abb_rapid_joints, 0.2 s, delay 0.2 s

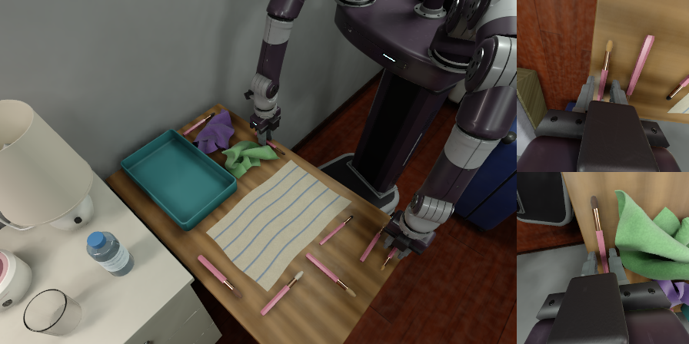R joints -17 63 24 75 -1 19 -89, 461 -69 13, -1 -1 -100, 96 29 -1, 24. L joints 39 62 23 81 0 14 -23, 372 441 13, -1 0 -100, 28 -96 0, 32. Torso joints 815. Base. Camera 834 550 790, -29 -52 -80, -86 50 -2
T_ROB_R: MoveAbsJ [-16.6,63.1,23.6,75.3,-0.9,18.6,-89.4], vmax, fine, tool0;
T_ROB_R: g_MoveTo 24.1;
T_ROB_L: MoveAbsJ [39.0,61.9,22.8,81.2,-0.1,14.3,-22.6], vmax, fine, tool0;
T_ROB_L: g_MoveTo 31.6;
Set_torso [814.8];
Set_base [0.0,0.0,0.0];

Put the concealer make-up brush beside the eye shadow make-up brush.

T_ROB_R: MoveAbsJ [-16.7,63.2,23.5,75.2,-1.1,18.8,-89.2], vmax, fine, tool0;
T_ROB_R: g_MoveTo 18.1;
T_ROB_L: MoveAbsJ [38.8,61.8,23.0,81.4,-1.6,13.9,-21.0], vmax, fine, tool0;
T_ROB_L: g_MoveTo 25.6;
